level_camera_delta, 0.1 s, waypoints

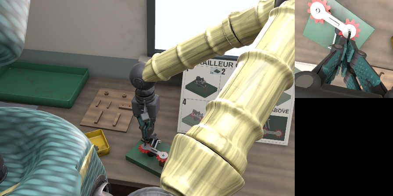R -4 777 794, 5 100 -1, -95 5 31, 3. Camera 897, -1 62 78, 100 1 0

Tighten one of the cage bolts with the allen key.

R504502498501510500497
